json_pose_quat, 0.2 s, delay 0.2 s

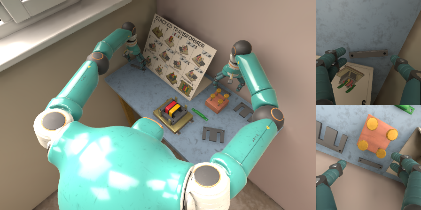R 578 -235 120, -1 1 -100, -4 100 1, 90, tips 0 -54 145, 12 53 147, -12 53 147. L 636 302 51, -1 -1 -100, 25 97 -1, 90, tips 0 54 146, 12 -53 147, -12 -53 147. Base. Camera -96 -183 916, 48 24 -84, 37 -93 -6
{"right": {"position": [0.578, -0.235, 0.120], "rotation": [0.005, 0.020, -1.000, -0.004], "gripper": 0.090, "thumb": [0.000, -0.054, 0.145], "index": [0.012, 0.053, 0.147], "middle": [-0.012, 0.053, 0.147]}, "left": {"position": [0.636, 0.302, 0.051], "rotation": [0.004, -0.126, -0.992, 0.005], "gripper": 0.090, "thumb": [0.000, 0.054, 0.146], "index": [0.012, -0.053, 0.147], "middle": [-0.012, -0.053, 0.147]}, "base": [0.000, 0.000, 0.000]}

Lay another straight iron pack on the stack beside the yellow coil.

{"right": {"position": [0.617, -0.226, 0.077], "rotation": [0.003, -0.092, -0.996, -0.006], "thumb": [0.000, -0.055, 0.145], "middle": [-0.012, 0.053, 0.146]}, "left": {"position": [0.635, 0.302, 0.052], "index": [0.012, -0.052, 0.146]}}
